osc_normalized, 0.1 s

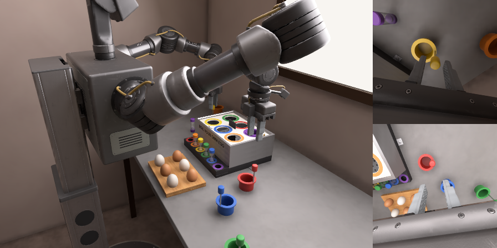R 420 -300 1046, 0 0 -100, -9 -100 0, 33. L 646 244 917, 0 0 -100, 90 43 0, 36. Base. Camera -162 -864 1459, 45 78 -43, 86 -51 -2

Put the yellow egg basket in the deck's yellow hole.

[0.000, 0.000, 0.000, 0.000, 0.000, 0.000, 0.40, 0.001, 0.000, -0.021, 0.000, 0.000, 0.000, 0.35, 0.000, 0.000, 0.000]
